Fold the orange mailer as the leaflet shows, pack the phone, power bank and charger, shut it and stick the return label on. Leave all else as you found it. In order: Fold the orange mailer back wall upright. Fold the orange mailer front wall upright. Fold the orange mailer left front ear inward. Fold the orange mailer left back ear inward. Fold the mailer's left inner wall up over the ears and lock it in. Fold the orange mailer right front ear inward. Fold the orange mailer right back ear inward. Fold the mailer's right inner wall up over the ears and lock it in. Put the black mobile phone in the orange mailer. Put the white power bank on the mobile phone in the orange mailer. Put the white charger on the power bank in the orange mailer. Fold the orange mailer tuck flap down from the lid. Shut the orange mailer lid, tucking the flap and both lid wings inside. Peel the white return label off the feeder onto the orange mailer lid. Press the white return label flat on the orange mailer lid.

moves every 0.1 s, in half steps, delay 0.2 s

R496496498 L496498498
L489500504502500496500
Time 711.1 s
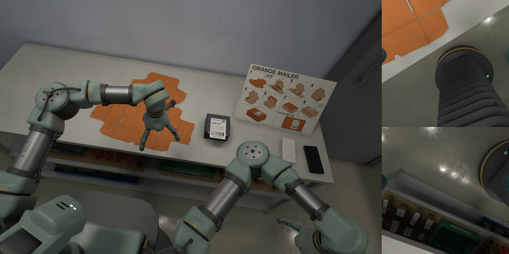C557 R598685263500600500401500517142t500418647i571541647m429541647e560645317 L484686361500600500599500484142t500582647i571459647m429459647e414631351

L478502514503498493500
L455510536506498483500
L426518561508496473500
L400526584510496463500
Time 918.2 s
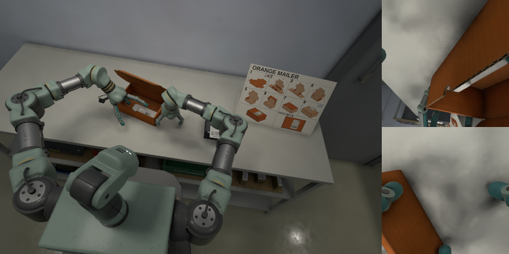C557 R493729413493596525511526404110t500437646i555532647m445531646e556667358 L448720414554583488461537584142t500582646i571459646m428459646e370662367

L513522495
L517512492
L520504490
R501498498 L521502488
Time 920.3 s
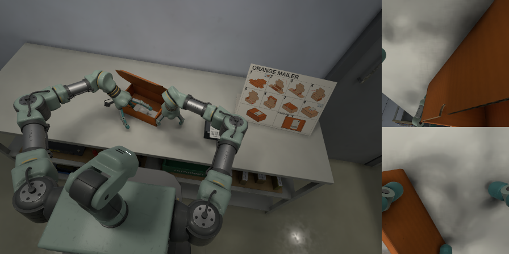C557 R494729413493596526511526404110t500437646i555532647m446532647e556667358 L452726414554583488462537585142t500582647i571459646m428459646e373666368

L510496511494518489500
Rt500499501 L511496509494518489500
L510498502495516491500
Rm497499500 L512498497
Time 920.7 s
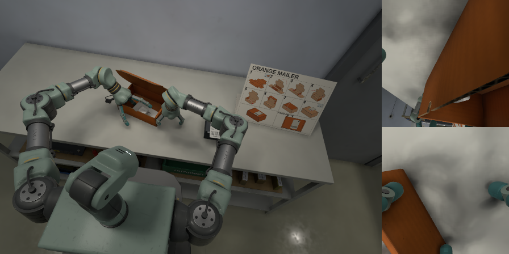C557 R494729413493596526510526404110t500437646i555532647m447532647e556667358 L452725418557581483469540587142t500582647i571459646m428459646e378667370

Rt500498500
hold
Rt500497499m497498499
L512500492
L511498501494512493500
Rm496499500 L512498508493518490500
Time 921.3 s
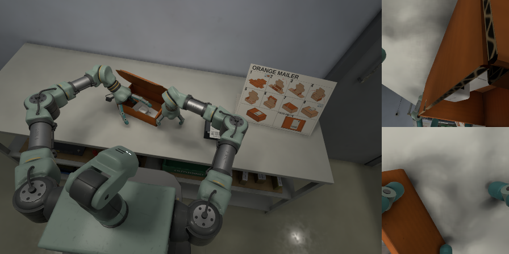C557 R494729413493596526510527404109t500438647i555532647m446532647e556667358 L452725419557580481473541587142t500582647i571459646m428459646e380667371

Rm496499500 L515498516494522489500
L520498518496522489500
L525500518497520492500
Rm496499500 L525500512496518494500t500493502
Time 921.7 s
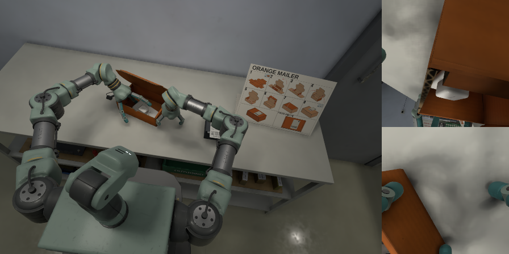C557 R494729413493596526511526404110t500437647i555532647m446531647e556667358 L452725421558578477478542588142t500581647i571459646m428459646e385667373

Rt500497500 L523500502498514495500
hold
Rt500496499
Lt500491504
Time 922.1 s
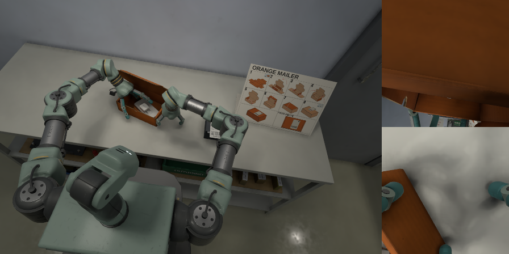C557 R494729413493596526511526404110t500437647i555532647m445532647e556667358 L454725426558577473486542589142t500583646i571459646m428459646e396667376

Rm497499499 Lt500490504
L510498487
R502496496 L506498492
R509496491t500496500 L502494496495504497500
R509488480 L497488497495502497500t500490503
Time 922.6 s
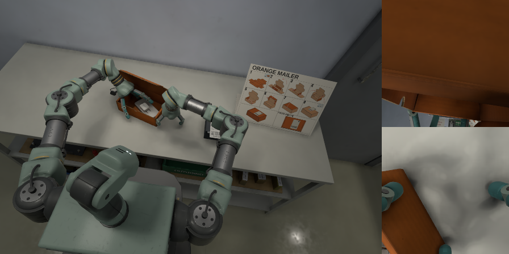C557 R494729413493596526511526404110t500437646i555532647m445531647e556667358 L454725426558577473486542590142t500583646i571459646m428459646e396667376

R507478470 L491480491496498498500i499501500m501501500
R500468458m501501500 L483464479498494499500
R492462450t500502500m503501500 L478454466503492503500t500498499i497502500m503502500
R485460451496504500500t500507501i494497501m508498501 L475450453510494511500t500501499i494503502m507504502
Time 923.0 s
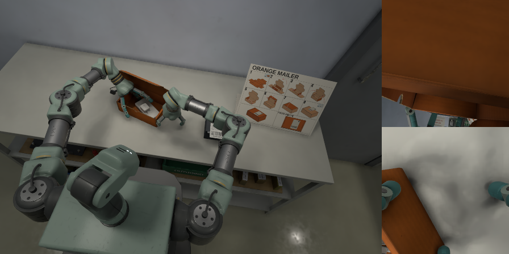C557 R495728410493596526511526404114t500434646i555532647m443531646e559666357 L454724427558576471487544589142t500576649i571459646m429459646e398667377

R483458457490508502500t500504501i499499500m502500501 L476452443520498518500t500496500i487507504m513507504
R479458460483516503500t500505500i495497500m507496501 L473458444527506523500t500503498i499500500m501500500
R472450461475524502500t500499500i499500500m502499500 L468468454531520528500t500498500i494503501m506503501
R460446462469530501500t500505500i492495500m510494500 L463480470530538529500t500503498i504498498m497498498
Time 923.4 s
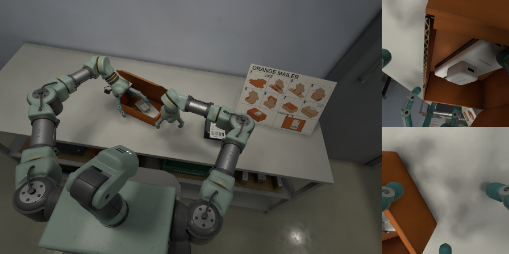C557 R493722402493597524509525404105t500438647i552530647m448530647e560663356 L450716421555581477481538590132t500573649i564463648m436463648e382661373

R452448467465530499500t500499500i499499500m500500499 L457490484530552531500t500498499i500500498m500500498
R446458475470528499500t500505500i494496500m505497500 L452496493527562532500t500497499i500500498m500500498
R440474488476524495500t500500499i503502500m495503500 L451498497523568532500t500495500i498501499m502502499
R436486495482520496500t500501500m497502500 L453498498517570534500t500496500i492505500m504502500
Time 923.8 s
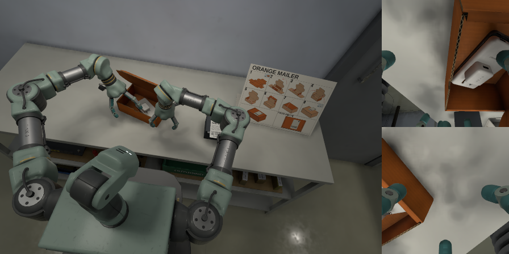C557 R487713396495599509494508401095t500441647i548527647m454527647e553657360 L443713415537592486494518598130t500573647i563463648m438464647e375652370

R436494501487516494500 L453498496513570534500t500497500i496503500m504503500
R447504500491514496500 L458506496510564531500t500492500i496502500m505503500
R465524499495508497500 L462520496507554528500i496502500m504503500
R484544497 L471540496504538520500t500499500i496502500m505503500
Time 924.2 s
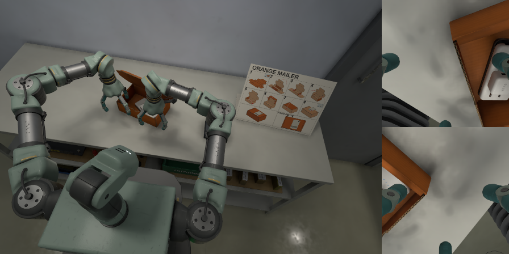C557 R476710394498600496480495402099t500442647i550529647m451529647e540654363 L433713415512598487532509594118t500568647i557467647m441466647e379645371

R497558497 L485564495501522512500t500501500
R502560496500500500500 L494576495t500499500i498501500
R502554496 L498574495t500497500
R502540496 L499556497t500496500i493505500m508504500
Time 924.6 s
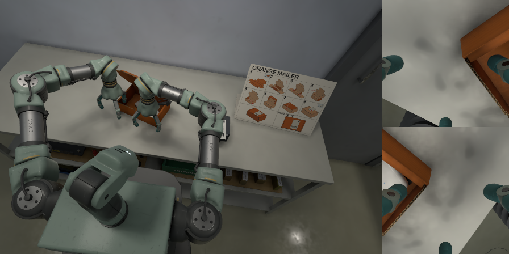C557 R471717394499600493477493403100t500442647i550529647m450529647e534658364 L427719415496599489554512583109t500563647i554469647m447469646e381644372

R502522496 L500540496t500499500i500501500m501500500
L500524496m499499500
Li503498500
Lm498499500
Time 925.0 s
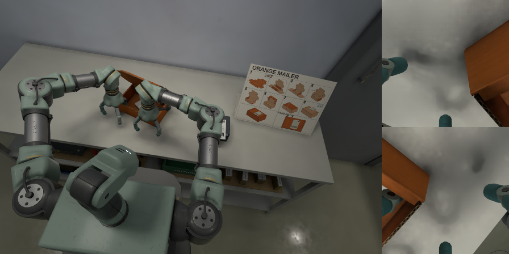C557 R471725394499600493477493403100t500442647i550529647m450529647e534663364 L426731414495599489555512582100t500560647i550472647m451472647e382651373

R501498498 L502506496t500501500
hold
Lt500502500
hold
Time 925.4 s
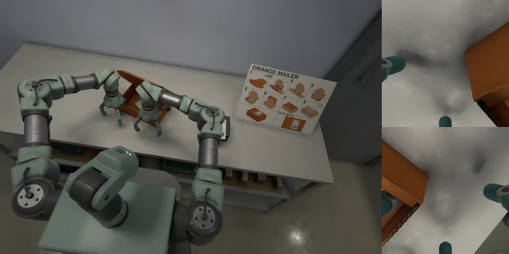C557 R471725394499600493477493403100t500442647i550529647m450529647e534663364 L426732414496599490555510583104t500559647i552470647m448470647e381652372

Lt500503500
R503508495
R503518493500502500500 Lt500503500
R504528491 Lt500504500
R504530491
R500528496
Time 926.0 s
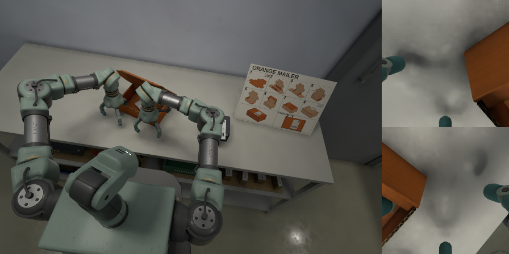C557 R471727393499600493476493403100t500442647i550529647m450529647e534664364 L426732414496599490555510583104t500559646i552470647m448470647e381652372

R497522501
R492512507 Lt500504500
R490504513 Lt500505500
R488498516
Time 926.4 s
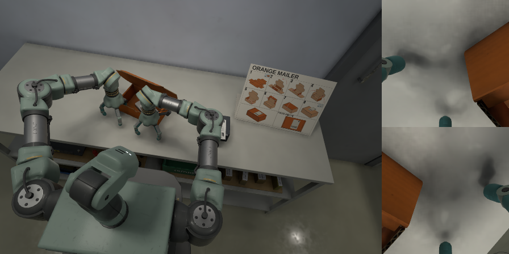C557 R471732393499600493476493403100t500442647i550529647m450529647e534668364 L426732414496599490555510583104t500559646i552470647m448470647e381652372

R490498517
R489498519
R489498519t500498499
R490498517 Lt500505501
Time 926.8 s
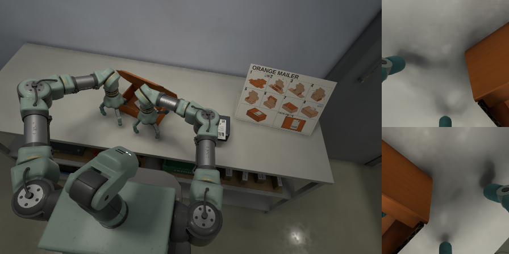C557 R469732395499600493476493403099t500443647i550529647m450529647e531668364 L426732414496599490555510583104t500560646i552470647m448470647e381652372

R492498516t500497499
R495498511
Lt500506500
Rt500497500
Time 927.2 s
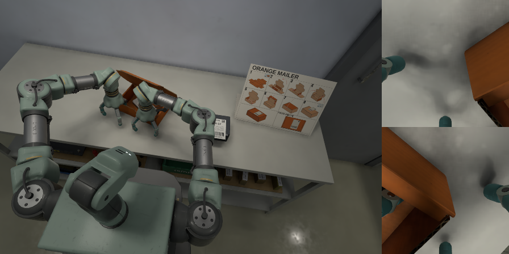C557 R467732399499600493476493403099t500443646i550529647m450529647e527668364 L426732414496599491555510583104t500560647i552470647m448470647e381652372

hold
Rt500496501 Lt500506499
hold
R507494490 L500500496
R514492480 L501492494t500506499
R518488471e530506496 L501484494
R518486466t500501500 L502476492
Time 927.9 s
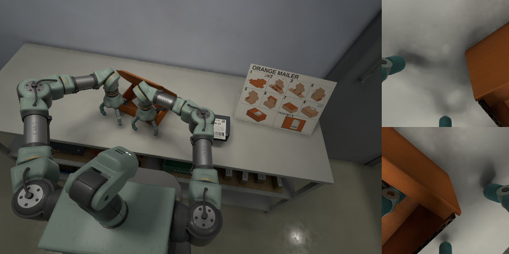C557 R467732399499600493476493403100t500441647i550529647m450529647e527668364 L426732414496599490555510583105t500560647i552470647m448470647e381652372

R515484467t500502500 L501478489t500497501
R512486470 L496484485t500495501
R506488477500498500500 L495492482
R502494481500496500500 L496494480500498500500
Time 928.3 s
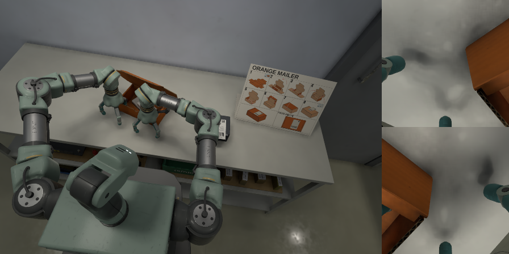C557 R470731394499600493476493403101t500440647i550529647m450529647e532668364 L426729414495599489555512583108t500565646i552470647m448470647e381650372

R500496480500494500500 L496498472500496500500
R501498474500492500500 L496498461500492500500
R501498465500490500500 L495498449500490500500t500498500
R500498458500488500500t500502499 L493496439500488500500
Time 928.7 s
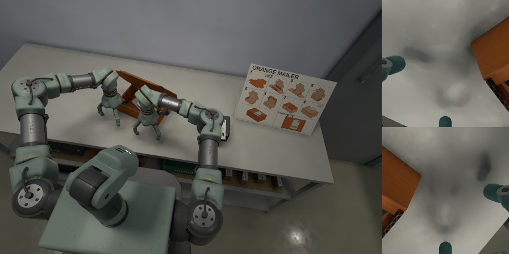C557 R470729391499600493478493403100t500441647i550529647m450529647e534667364 L425729411495599489554512583106t500562647i552470647m448470647e378649371

R500498452500486500500 L492496432500486500500
R499498449500486500500 L490496425500484500500
R500498447500484500500 L492498422499484502500t500498500
R500498447498484499500 L493498420499484502500
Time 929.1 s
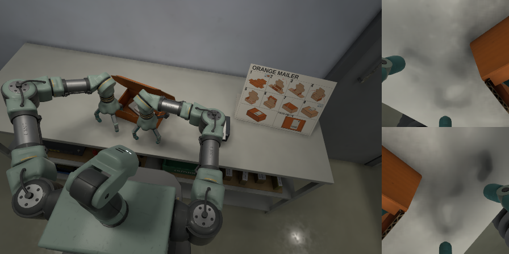C557 R470729385499600493484493401100t500442646i550529647m450529647e536668363 L424729401496599489549512587105t500561647i552470647m448470647e371649368

R500498447497484501500 L492498422499484502500
R499496449499484502500 L491496423500484500500
R499498453500484500500 L492496426498486499500e470504479
R499498455500486500500t500501501 L494496431498486499500e475498482
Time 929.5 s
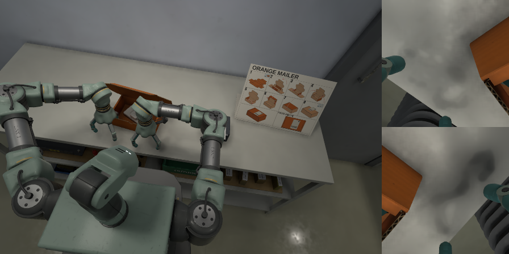C557 R470730376500600493494493400100t500442646i550529647m450529647e538668363 L422729388497599489540512591105t500561647i552470647m448470647e364649364

R500498462500488500500 L496498441500488500500e478500485
R500496467500490500500 L497498450500488500500
R500496476500492500500 L500498462500492500500
R499498482500494500500 L499498473
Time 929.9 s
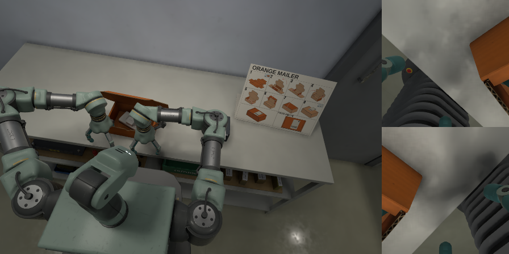C557 R469730368501600493502493400100t500442647i550529647m450529647e539668363 L421729376498599488532512594105t500561647i552470647m448470647e359649360

R501498489 L500498485
hold
R502498496
hold
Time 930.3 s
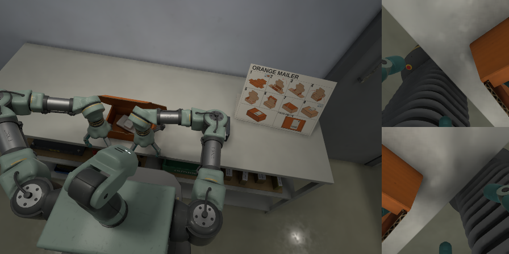C557 R469729365501600493507493400099t500442647i550529647m450529647e539668363 L420729371499599488528512595105t500560647i552470647m448470647e357650358

Rt500500499
R501496498 L501496498
R500486500 L504486502
R497472505 L508470506
R482468510 L508442506
R462472511499498502500 L505416504500498500500
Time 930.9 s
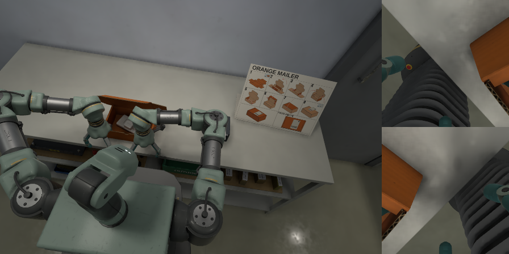C557 R469729365501600493507493400100t500442646i550529647m450529647e539668363 L420729371499599488528512595105t500560647i552470647m448470647e357650358

R435482512497494501500 L500400504500498496500
R415490512497492501500t500500501 L496396509499500488500t500498500i498501500m502501500
R406496514498492499500 L486400525495500467500t500496500i495503500m505503500
R408502513499492502500 L476406546492500446500t500499500i498501500m502501500
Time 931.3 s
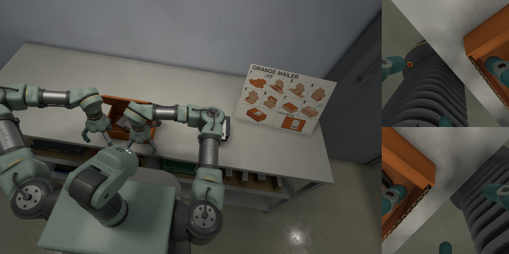C557 R464725367500600492508492401100t500442646i550529647m450529647e533665364 L421716372499599488528512595104t500559647i552470647m448470647e356643357

R429514511 L468412565487500428500t500498500i496502500m505503500
R453528507 L465412576488500420500t500489499i486508499m514508499
R479540503 L466412583488500415500t500497500i497502500m503502500
R493540501 L467412586490498416500t500499500i498501500m501501500
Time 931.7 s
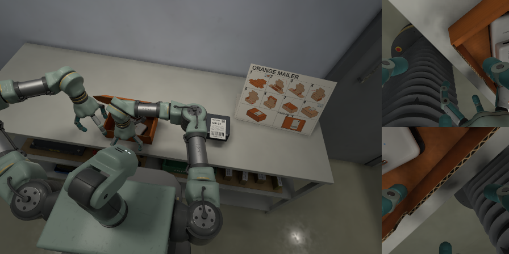C557 R447725369501600491513491401100t500442647i550529647m450529647e517664365 L418700379526595484530508595097t500557647i549472647m451472647e346642347

R500532500 L469414587490498416500t500500501
R500524500 L472416584492498417500t500497500i499500500m501500500
L480426572493498424500i495503500m505503500
R502512496498498499500t500498500 L490444559494498438500i499501500m501500500
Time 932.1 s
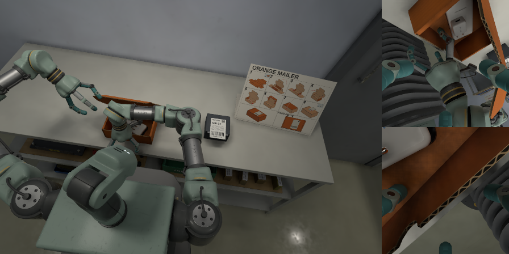C557 R444732370500600491513491401099t500442647i550529647m450529647e514668364 L413684394569569478531499595085t500552647i543475647m457475646e342648343

Rt500497500 L514472542495498458500
L536500527496498476500
Rt500496500 L553520514i501499500e523516526
L558528509499500497500
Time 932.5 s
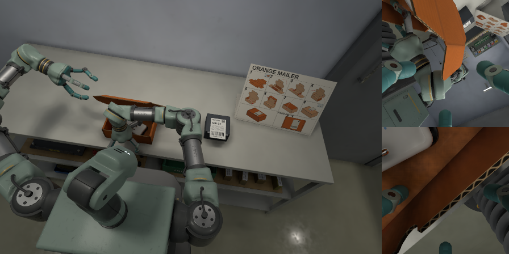C557 R444733371500600493513493401098t500444646i550529647m450529647e514669364 L411673406590536477528491596081t500549647i541476647m459476647e347654349

Rt500495501 L561530506
L558532507
Rt500495501 L555530505
L546524506
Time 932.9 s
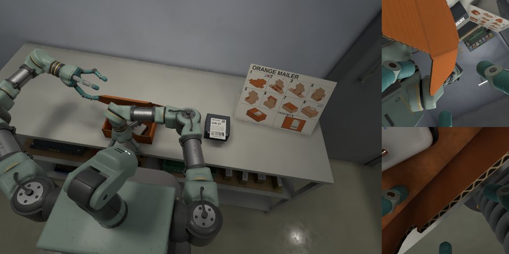C557 R444733371500600494513494401099t500444646i550529647m450529647e513669364 L421677408592532477528490596082t500549647i542476647m458475646e351656353

Rt500494501 L530516503
L515506500
Rt500493500
hold
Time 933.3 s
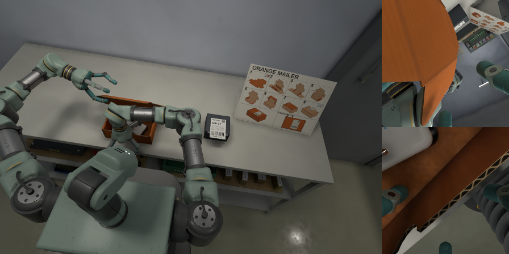C557 R444733371500600494513494401099t500444647i550529647m450529647e513669364 L429682409592532477528490596082t500549647i542476647m458475646e354659356

hold
Rt500493500
hold
L500498500
Rt500492500
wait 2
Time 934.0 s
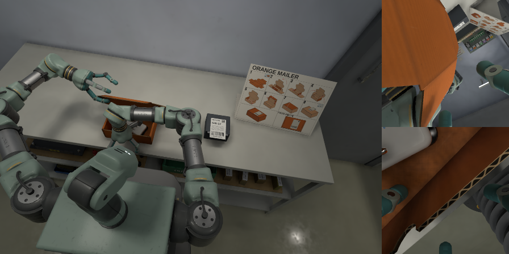C557 R444733370500600494513494401099t500443647i550529647m450529647e513669364 L429682409592532477527490596082t500549647i542476647m458475646e354659356

L503494497514496504500t500498500i497502500m503502500
Rt500491500 L507490494528490511500t500494499i492505499m508505499
L509484491545484516500t500497500i497502500m503502500
L512480488557482520500t500491499i490506498m510506498
L511482490563484520500t500500501i502499501m498499501
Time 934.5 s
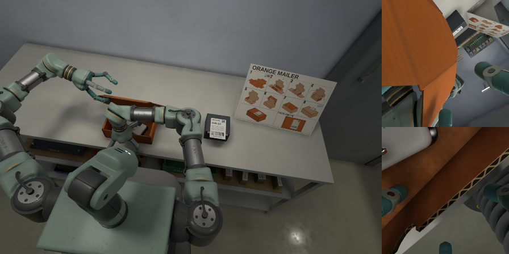C557 R444733370500600494513494401099t500443647i550529647m450529647e513669364 L430682409591537483525482595072t500546646i538478646m463478646e352659354

L512482492568490520500t500503501i504498501m495498501
L512486497569502517500i506497500m492495501
L513492501569512517500t500501500i503501500m495496501e488490483
Rt500494500 L509500504569522518500m497495501e494492493
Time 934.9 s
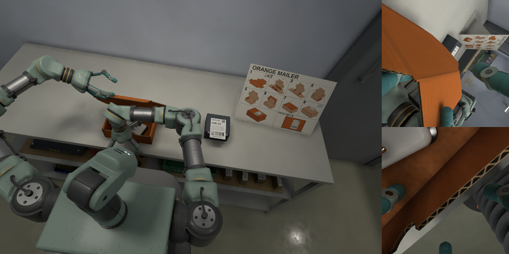C557 R444733370500600494513494401101t500441647i550529647m450529647e513669364 L431679408586550508521450584073t500545647i538475647m462480646e344655346

L505504503563526520500t500497500i500507500m500497501
Rt500499500 L503506499554526521500t500497499i499508499m505499499
L501506498542522519500t500492498i493512498m512501498
Rt500503501 L500504500526514514500t500499500i499505500m499495500
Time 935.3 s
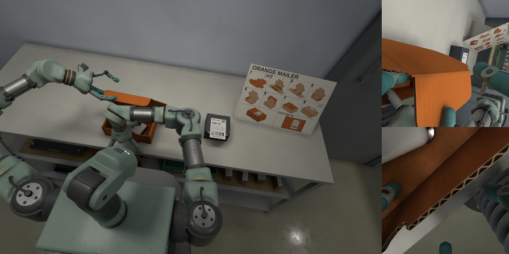C557 R444733371500600494513494401104t500436646i550529647m450529647e513669364 L433680409583553518536425556074t500544647i538470647m461484647e342653343

Rt500504501 L500502500514508509500t500502501i501505501
Rt500505501 L502502501i504503501m493491502
Rt500506501 Li507506501m493490502
Rt500507501 Li508507501m493489502
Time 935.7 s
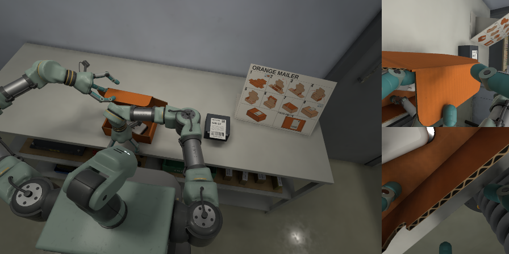C557 R444733371500600494513494401104t500436646i550529647m450529647e513669364 L433680409580556520546421541065t500543647i532474646m465487645e342653343

Rt500508501 Li507505501m494489502
Rt500509501 Li507506500m496489501
Rt500509501 Lm498489501
Rt500510501 Li506505500m500490500
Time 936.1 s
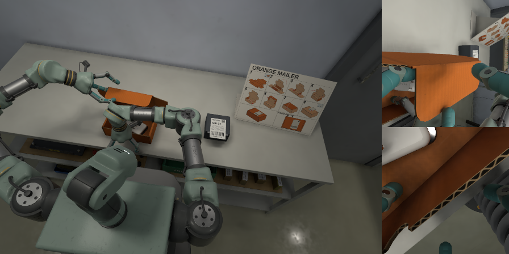C557 R444733371500600494513494401103t500437646i550529647m450529647e513669364 L433681409580557520546421540071t500543647i536477647m460481647e342653343

Rt500510501 Lm502500500
Rt500511501 Li502501499m503505499
Rt500511501 Lt500502499i503499499m501505499
Rt500512501 L503496499492504498500m501503499
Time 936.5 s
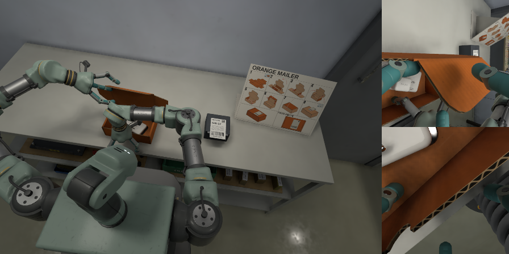C557 R444733371500600494514494401102t500438646i550529647m450529647e513668364 L433681410580557520546421540075t500543647i540482647m460473647e342653343

L501494503481508498500t500501500i503498500
Rt500513500 L504492506466514498500t500503500i504497500m498499500
L505488509455518497500t500501500i503497500m499500500
Rt500512500 L506486511451514493500t500505500i506494500m495498500
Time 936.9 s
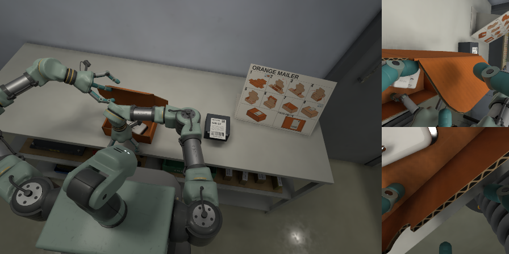C557 R444733371500600494514494401101t500440647i550529647m450529647e513668364 L432681410581557514547423544075t500545646i542481646m461477646e343653344

L504484515450506490500t500501500i502496500m498500500
L503484517448498489500t500506500i506493500m494497500
L502484519447494491500t500501500i502496500m498499500
L503488521446490493500t500505500i506495499m495497500
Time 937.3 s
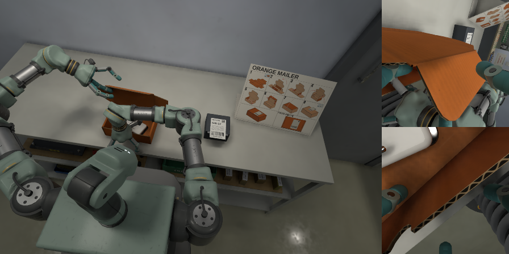C557 R444733372500600494514494401099t500443646i550529647m450529647e513668364 L433678412584554491547437562083t500549646i546475646m458476646e351652353

L503492523443486494500t500504500
Rt500508501 L502496525445484495500i503498500
Rt500507501 L500498524446482497500t500499500i502499500m501500500
Rt500506501 L501502518458484500500i496503501m502501500
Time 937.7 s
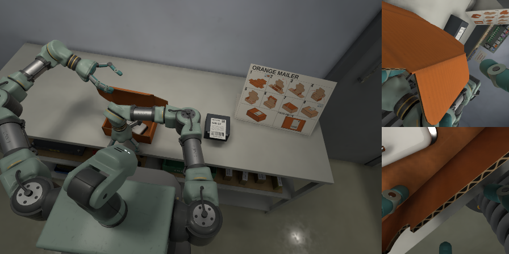C557 R444733371500600494513494401098t500444646i550529647m450529647e513668364 L433676416587545480540459582095t500554646i551470646m453473646e358653360

L502504510473486505500t500497500m503502500
Rt500505501 L501506503488490508500t500496500i495504500m504502500
L501506498494494508500t500496500i495504500
Rt500504501 L501506498497496507500t500496500i496503500m504502500
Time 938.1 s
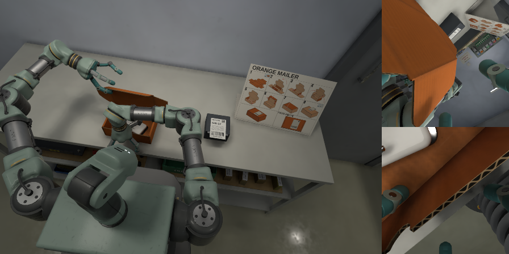C557 R444733371500600494513494401098t500444647i550529647m450529647e513668364 L433677419589540478532481593090t500552646i548471647m455474646e363654363

L501506498497496507500t500496500i496503500m504502500
Rt500504500 L503506499498496508500t500495500i496503500m504503500
L501506498498496508500t500495500i496503500m504503500
Rt500503500 L502504496505498509500t500495500i496503500m504503500
